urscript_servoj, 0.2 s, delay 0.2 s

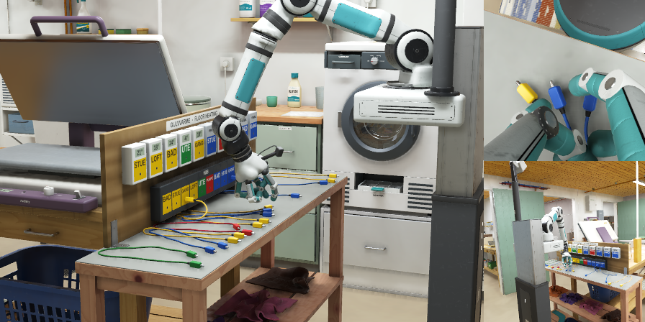R joints -29 60 97 -15 54 -11, 433 148 57, -33 -42 -85, 51 67 -53, 39, tips 0 28 100, 19 -6 147, 16 22 108, -16 22 108, -20 -6 147. Torso joints 831. Base. Camera -346 2206 562, 38 -91 -18, -92 -38 0
servoj([-0.5055, 1.0390, 1.6999, -0.2604, 0.9394, -0.1998])
rq_move(192)
set_thumb([0.000, 0.028, 0.100])
set_index([0.019, -0.006, 0.147])
set_middle([0.016, 0.022, 0.108])
set_ring([-0.016, 0.022, 0.108])
set_little([-0.020, -0.006, 0.147])
set_torso([0.831])
set_base([0.000, 0.000, 0.0000])

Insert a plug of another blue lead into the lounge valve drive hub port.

servoj([-0.5276, 1.0568, 1.6993, -0.2952, 0.9190, -0.2157])
rq_move(193)
